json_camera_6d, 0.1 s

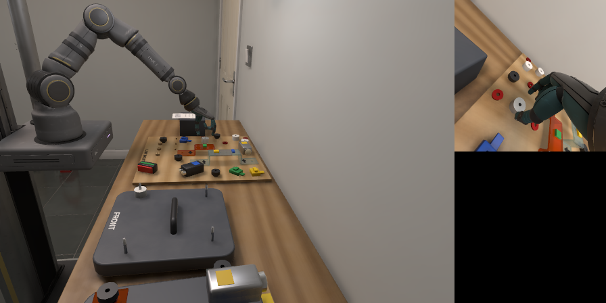R -86 -75 1086, -5 91 40, 100 3 5, 29, tips 12 11 105, 12 68 106, 5 36 62. Base. Camera 424, 5 -91 -40
{"arm": {"position": [-0.086, -0.075, 1.086], "rotation": [-0.036, -0.402, 0.915, 0.998, 0.030, 0.052], "gripper": 0.029, "thumb": [0.012, 0.011, 0.105], "index": [0.012, 0.068, 0.106], "middle": [0.005, 0.036, 0.062]}, "base": [0.000, 0.000, 0.000]}

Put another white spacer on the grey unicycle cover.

{"arm": {"position": [-0.087, -0.074, 1.088], "rotation": [-0.034, -0.403, 0.915, 0.998, 0.028, 0.049], "gripper": 0.029, "thumb": [0.013, 0.010, 0.105], "index": [0.012, 0.068, 0.106], "middle": [0.005, 0.037, 0.062]}, "base": [0.000, 0.000, 0.000]}
